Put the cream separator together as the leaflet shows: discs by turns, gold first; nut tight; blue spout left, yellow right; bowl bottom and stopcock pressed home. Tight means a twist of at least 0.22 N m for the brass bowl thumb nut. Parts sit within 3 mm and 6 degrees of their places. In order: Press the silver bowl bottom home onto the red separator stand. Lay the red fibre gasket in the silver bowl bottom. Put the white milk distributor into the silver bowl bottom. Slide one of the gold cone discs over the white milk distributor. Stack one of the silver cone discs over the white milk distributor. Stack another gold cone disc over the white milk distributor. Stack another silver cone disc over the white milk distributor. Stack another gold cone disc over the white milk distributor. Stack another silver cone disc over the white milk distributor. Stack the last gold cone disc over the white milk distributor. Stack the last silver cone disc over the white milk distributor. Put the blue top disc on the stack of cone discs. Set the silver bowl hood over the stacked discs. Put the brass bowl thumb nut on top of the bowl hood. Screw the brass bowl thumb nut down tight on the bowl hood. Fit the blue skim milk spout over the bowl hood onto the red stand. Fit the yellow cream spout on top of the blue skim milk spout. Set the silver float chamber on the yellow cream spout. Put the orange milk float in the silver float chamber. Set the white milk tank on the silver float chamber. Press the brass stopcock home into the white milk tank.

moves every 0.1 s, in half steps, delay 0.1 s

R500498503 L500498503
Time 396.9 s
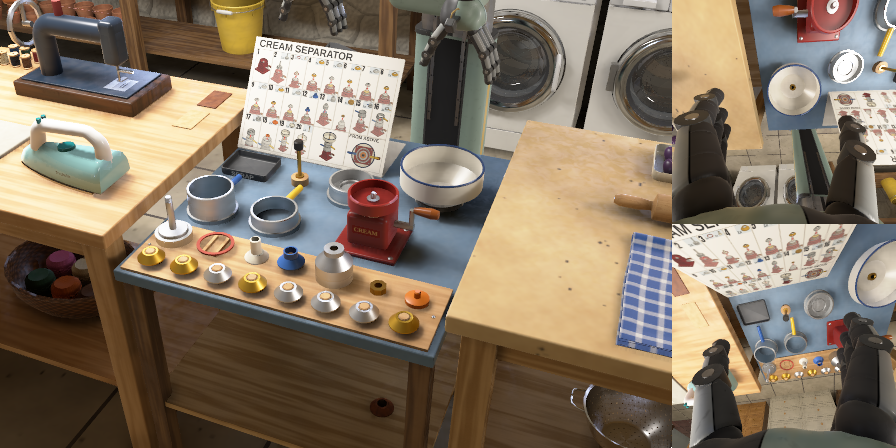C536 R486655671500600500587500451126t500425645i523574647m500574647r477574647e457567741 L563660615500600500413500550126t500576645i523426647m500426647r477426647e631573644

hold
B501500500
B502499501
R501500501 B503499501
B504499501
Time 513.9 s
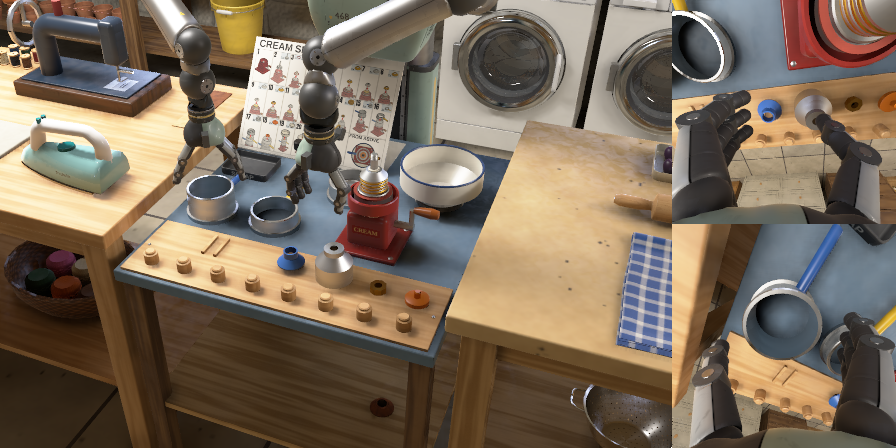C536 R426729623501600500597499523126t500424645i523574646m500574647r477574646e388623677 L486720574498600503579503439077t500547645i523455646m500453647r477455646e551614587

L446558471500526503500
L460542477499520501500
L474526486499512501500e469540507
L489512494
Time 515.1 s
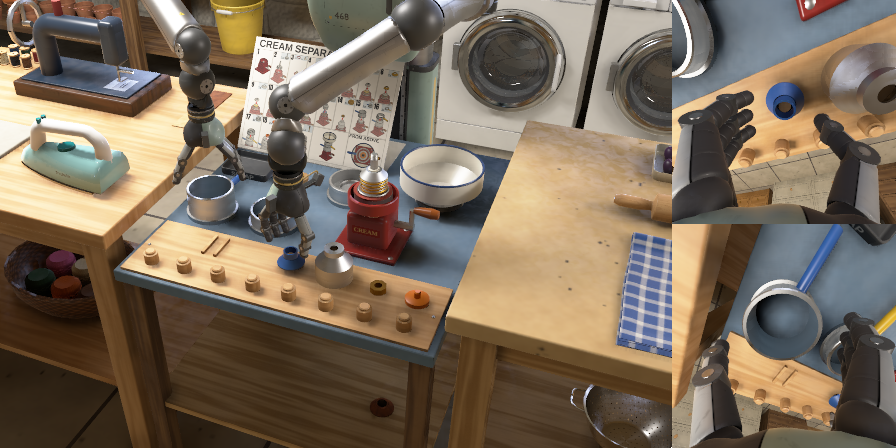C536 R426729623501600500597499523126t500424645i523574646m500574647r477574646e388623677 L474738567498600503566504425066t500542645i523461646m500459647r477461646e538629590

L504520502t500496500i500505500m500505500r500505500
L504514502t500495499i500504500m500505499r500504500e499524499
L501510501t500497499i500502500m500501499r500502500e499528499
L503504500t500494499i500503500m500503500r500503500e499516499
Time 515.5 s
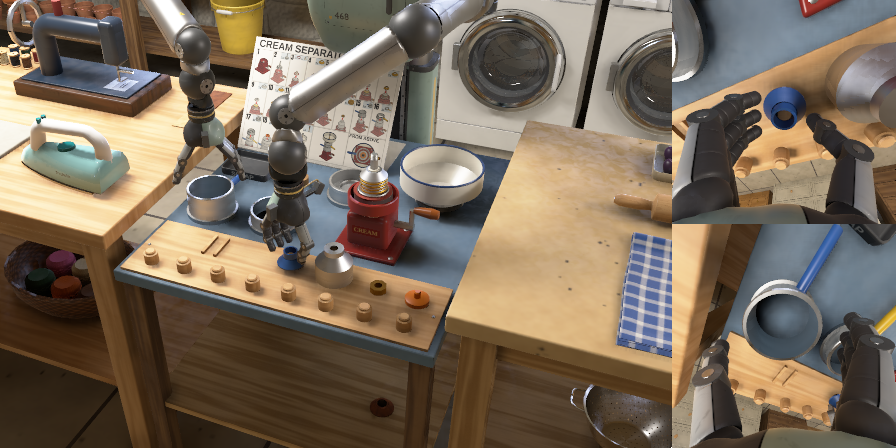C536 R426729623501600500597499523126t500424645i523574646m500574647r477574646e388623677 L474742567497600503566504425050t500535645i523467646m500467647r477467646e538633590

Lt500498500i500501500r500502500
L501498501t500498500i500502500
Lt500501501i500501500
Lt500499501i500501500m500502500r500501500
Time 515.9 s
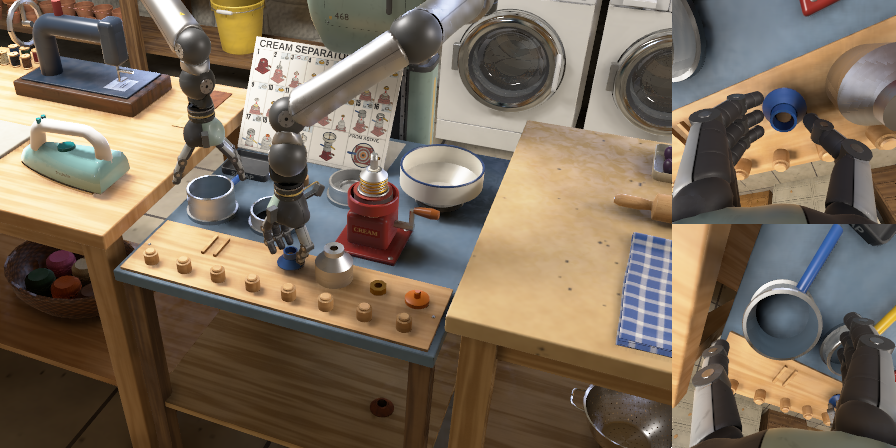C536 R426729623501600500597499523126t500424645i523574646m500574647r477574646e388624677 L474742567497600503566504425045t500532644i523469646m500469647r477469646e538634590

Lt500496500i500504500m500505500r500505500
Lt500492500i500508500m500508500r500508500
Lt500490500i500510500m500510500r500511500
Lt500489500i500511500m500511500r500511500
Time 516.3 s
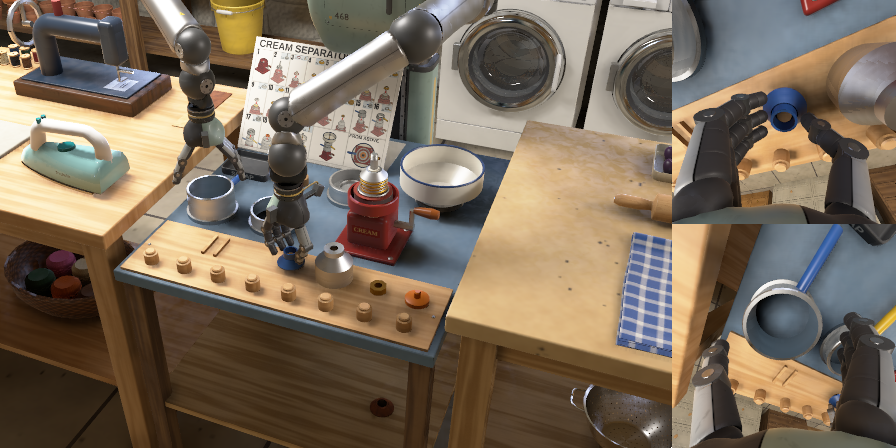C536 R426729623501600500597499523126t500424645i523574646m500574647r477574646e388624677 L474743567497600503566504425032t500526645i523476646m500476647r477476647e538634590

Lt500497500i500501500m500502500r500501500
Lt500495498i500501499m500503498r500501499
Lt500492497i500501499m500505498r500501499
L504496502t500493497
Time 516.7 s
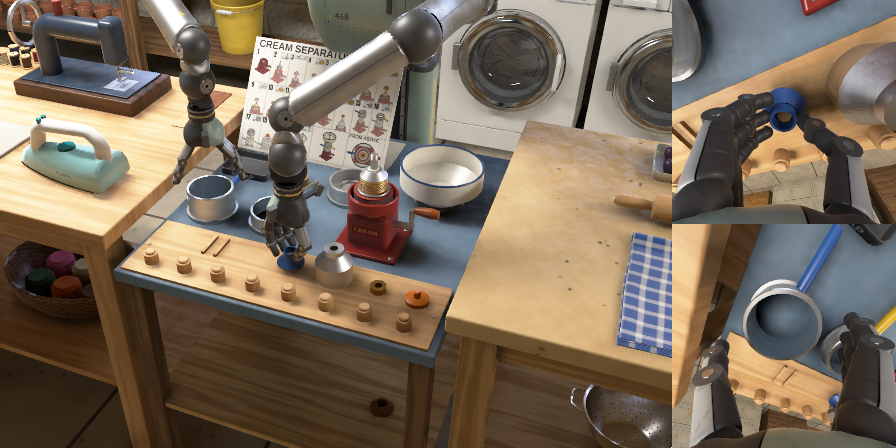C536 R426729623501600500597499523126t500424645i523574646m500574647r477574646e388624677 L474742567497600503566504425027t500522645i523480646m500477647r477481646e538634590

L504480502t500493498i500503500m500508499r500503500
L503458500m500509498
L504436502
L508420506m500510497r500502499
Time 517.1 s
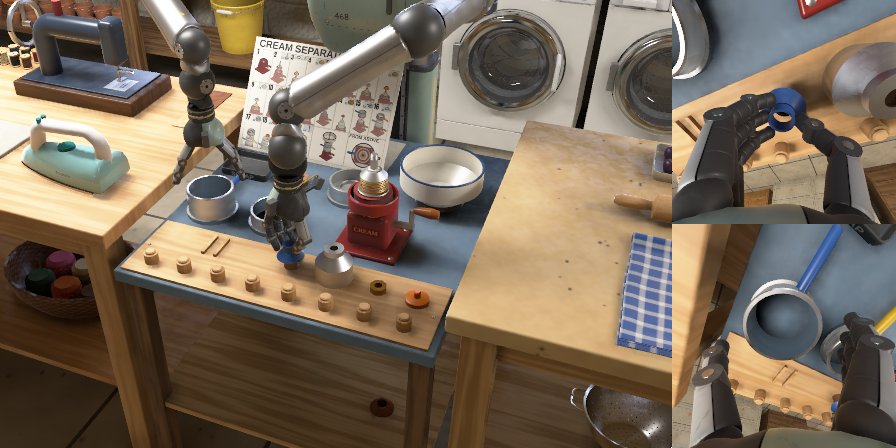C536 R426729623501600500597499523126t500424645i523574646m500574647r477574646e388624677 L474735567497600503566504425026t500521644i523483646m500477647r477483646e540628589

L518406511i500501499
L529404517
L539406521e547434497
L549408526e557434499
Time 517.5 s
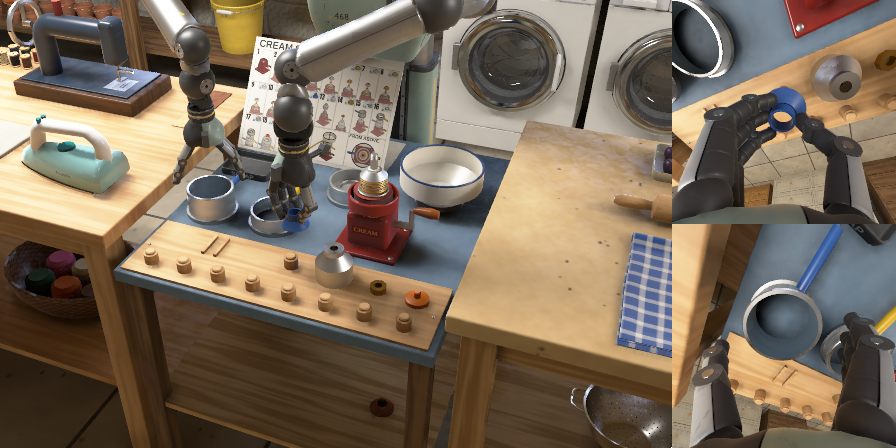C536 R426729623501600500597499523126t500424645i523574646m500574647r477574646e388623677 L480714570497600503566504425026t500521644i523484645m500477647r477485645e549614588

L557414529e565442500
L561418533e568448502
L567426536e571454505
L571432538e575460507
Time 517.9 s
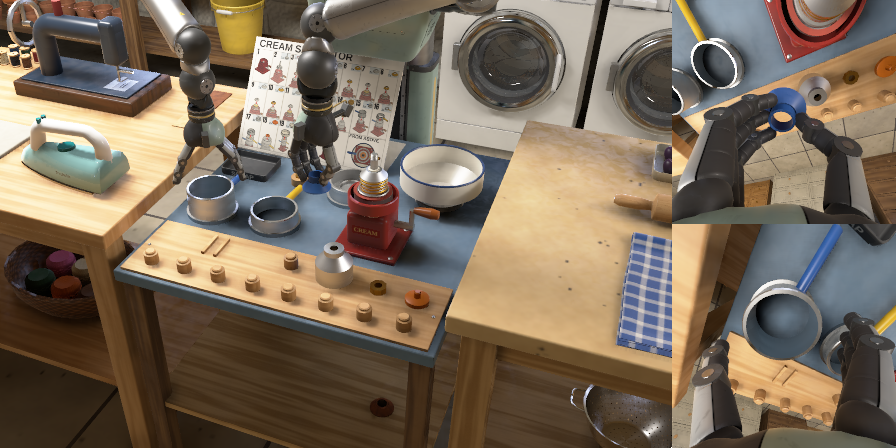C536 R426729623501600500597499523126t500424645i523574646m500574647r477574646e388623677 L491698576497600503566504425026t500521644i523484645m500477647r477485645e561604588

L576440541e579466509
L581452543e579462517
L583470546e580464521
L579486544e573480517
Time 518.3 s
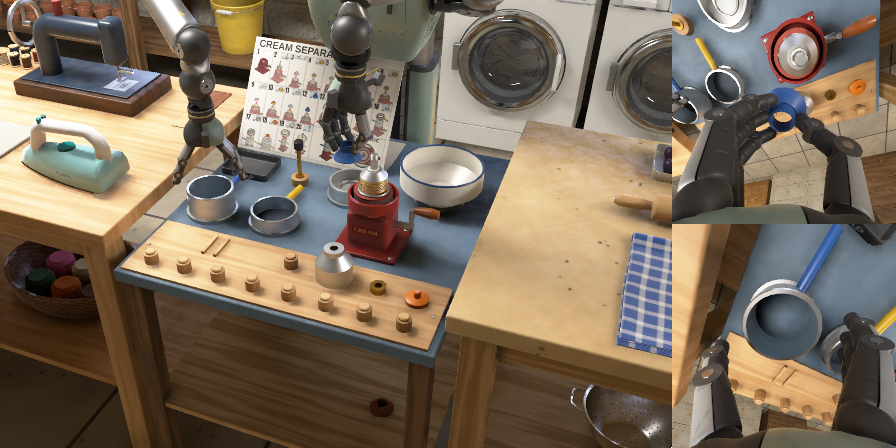C536 R426729623501600500597499523126t500424645i523574646m500574647r477574646e388624677 L510686586497600503566504425026t500521644i523484645m500477647r477485645e584594592

L558500533e551498508
L537506520e532504503
L518506511
hold
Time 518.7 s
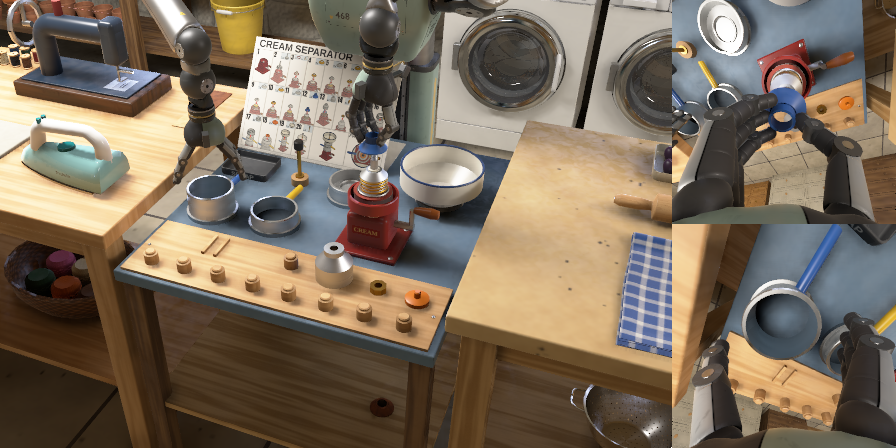C536 R426729623501600500597499523126t500424645i523574646m500574647r477574646e388624677 L519687591497600503566504425026t500521644i523484645m500477647r477485645e592593593

hold
L503498503
L504500502501502501500
L504510499504502504500
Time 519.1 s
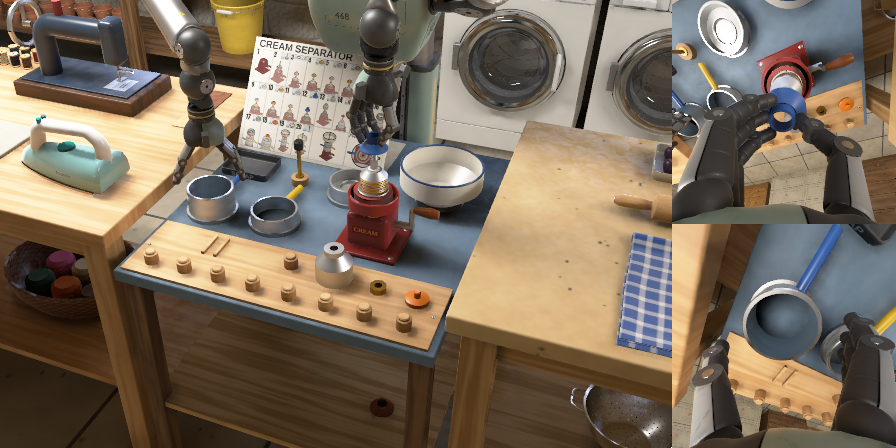C536 R426729623501600500597499523126t500424645i523574646m500574647r477574646e388623677 L519687591497600504566504425026t500521644i523484645m500477647r477485645e593594593

L506526497508500506500
L506550500
L503564500
L501554501
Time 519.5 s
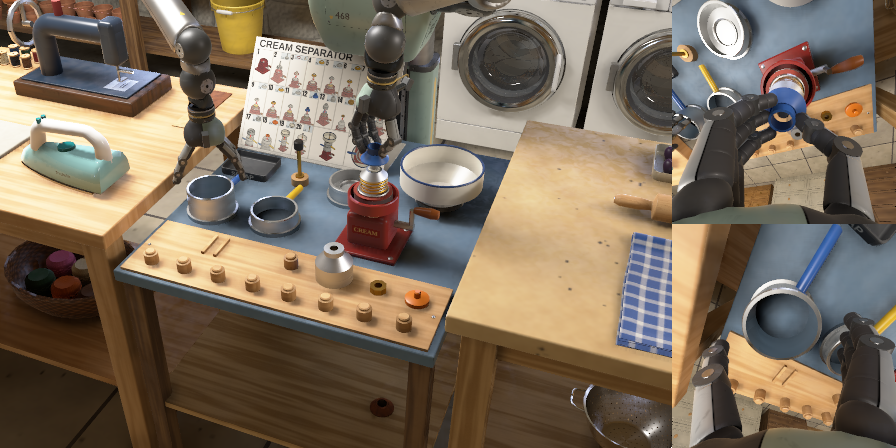C536 R426729623501600500597499523126t500424645i523574646m500574647r477574646e388623677 L520695591495600507566509425026t500521644i523484645m500477647r477485645e594598591

L500538503e493518490
L501518504t500494499m500511497e496506496
Le497504497
hold
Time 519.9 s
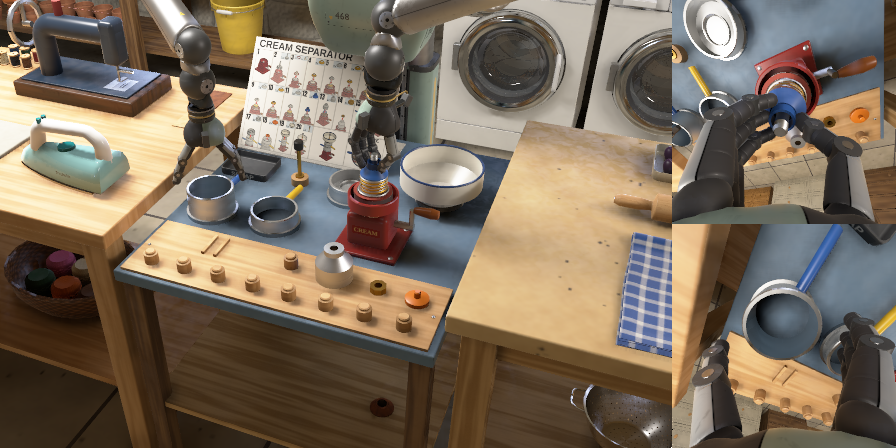C536 R426729623501600500597499523126t500424645i523574646m500574647r477574646e388623677 L519702591495600507566509425026t500521645i523484645m500477647r477485645e593603588

hold
L501500501t500495498m500508497
Lt500498499m500503499
L501500501t500501500m500499500
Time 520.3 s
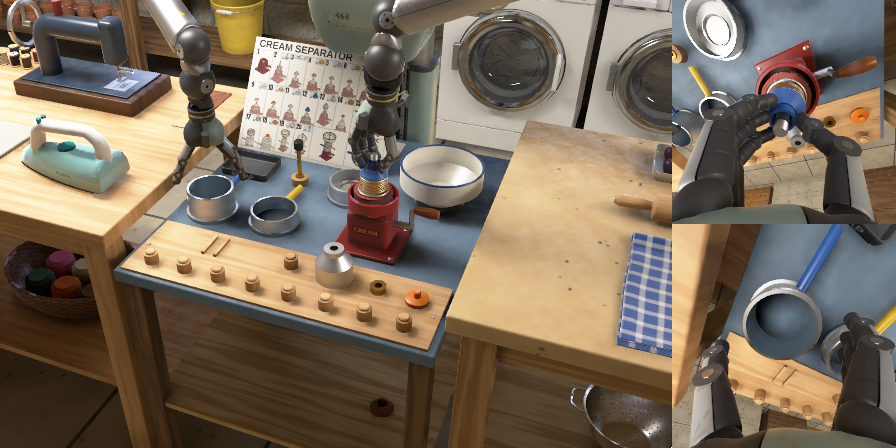C536 R426729623501600500597499523126t500424645i523574646m500574647r477574646e388623677 L519702591495600507566509425027t500521645i523484645m500477647r477485645e593603588

Li500499500r500499500
Lt500501500i500498500m500499500r500498500
Lt500501500i500498500
Lt500504500i500496500m500497500r500496500
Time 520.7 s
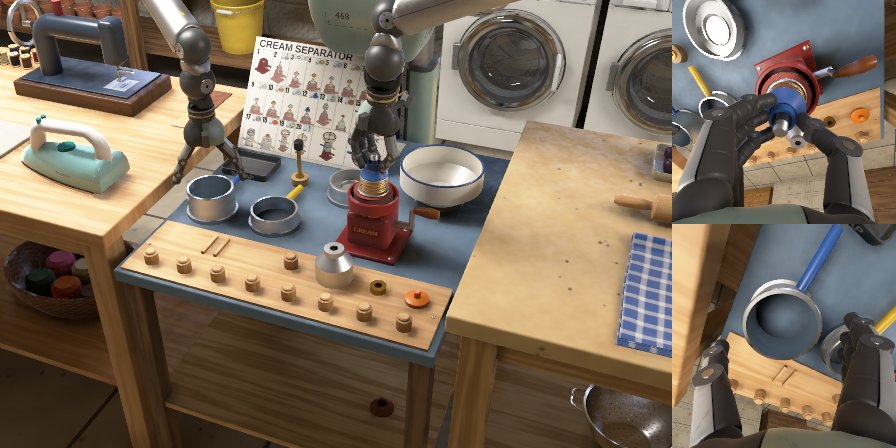C536 R426729623501600500597499523126t500424645i523574646m500574647r477574646e388623677 L519703591495600507566509425030t500523645i523482645m500475647r477483645e593603588

Lt500507500i500492501m500495500r500491501
Lt500510500i500488501m500492499r500488501
L501496501t500511500i500487501m500491499r500486501
L501478501t500512500i500486501m500490500r500486501
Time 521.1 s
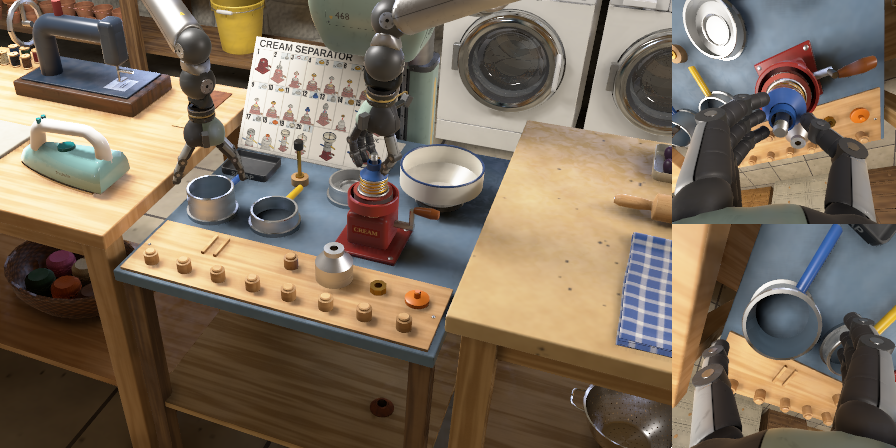C536 R426729623501600500597499523126t500424645i523574646m500574647r477574646e388623677 L519702591495600507566509425046t500531645i523471646m500468647r477472646e593603588

L500460500499502501500t500512500i500487501m500489500r500487501
L492456488499512501500t500512500i500487500m500488500r500487500
L485460475499524501500t500513500i500488500m500488500r500488500e481472509
L477468467497530500500t500513500i500488500m500488500r500488500
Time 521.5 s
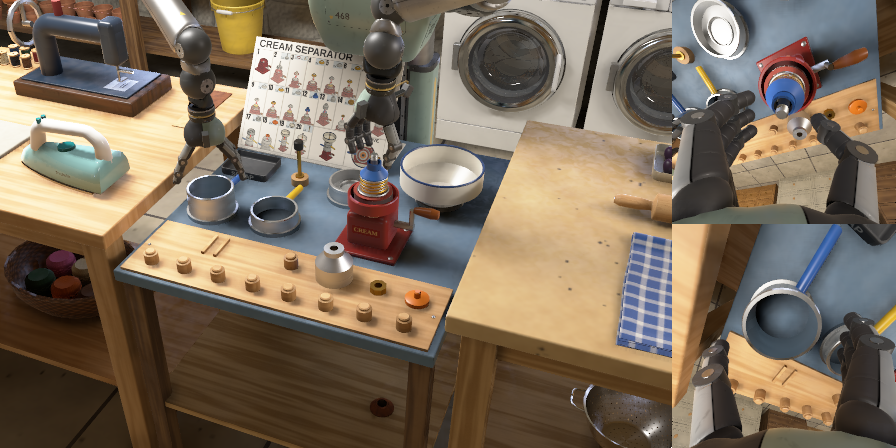C536 R426729623501600500597499523126t500424645i523574646m500574647r477574646e388623677 L518694588494600507558509419073t500545645i523456647m500454647r477456647e592598590

L476478462496534498500t500513500i500488500m500489500r500488500
L475482461497536500500t500512500i500488500m500489500r500488500
L475484461496536501500t500512500i500489500m500489500r500488500
L475492461494536500500t500511500i500490500m500490500r500490500
